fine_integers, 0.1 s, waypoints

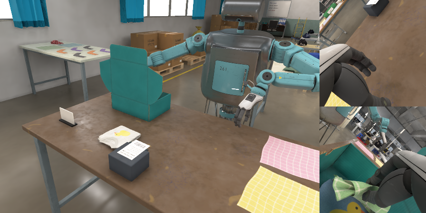R 411 -447 898, 1 47 -88, 1 88 47, 0, tips 13 35 125, 22 48 125, 4 50 125. L 448 176 922, -1 0 -100, -97 26 0, 60, tips 15 -10 124, 21 -84 125, 4 -84 125. Base. Camera 1413 339 1395, -76 -50 -42, -56 83 3
41103,-44666,89760,230,30410,7626,0,1327,3542,12470,2219,4800,12493,387,5014,12536,44848,17609,92213,19056,-24881,-4,5976,1525,-951,12395,2110,-8421,12502,404,-8433,12539,0,0,0

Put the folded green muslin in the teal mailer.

41097,-46280,87940,227,30837,5645,0,1712,5387,11791,1918,3699,11986,443,4432,12235,44866,17526,92202,19056,-24882,-4,5980,1531,-950,12396,2106,-8443,12502,408,-8455,12542,0,40,3
